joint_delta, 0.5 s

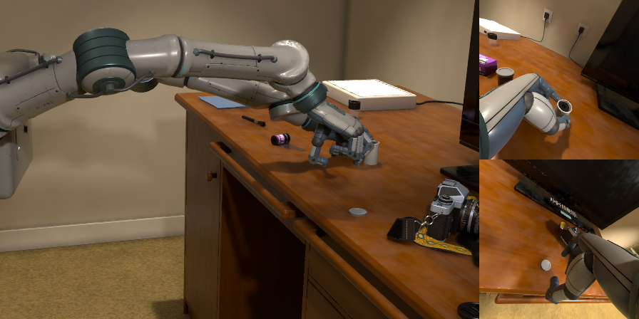R joints 122 20 47 59 90 60 -153, 743 -167 91, 3 0 -100, 99 -14 3, 25, tips 16 17 107, 16 78 106, 6 36 86, -9 31 78, -18 32 70. L joints 101 6 30 32 85 20 -52, 886 164 43, 69 -50 -53, -59 -81 0, 13, tips 15 -24 122, 15 -67 123, 6 -37 87, -9 -31 78, -18 -32 70. Torso joints 580. Camera 414 -1581 525, 9 95 -28, 100 -9 3

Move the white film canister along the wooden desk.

R390441504370495458520497t500501499i500500499m500501501r500500500l500500500 L499500502498502499497487t501490498i501508499m501504493r500502494l502502492
